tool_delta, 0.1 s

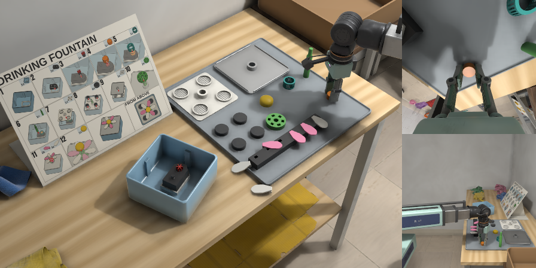R 388 1080 1198, 1 100 0, -17 0 98, 25. Base. Camera 1109, 0 72 69, 100 0 0

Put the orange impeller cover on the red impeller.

R531485472500500499475 B500500500
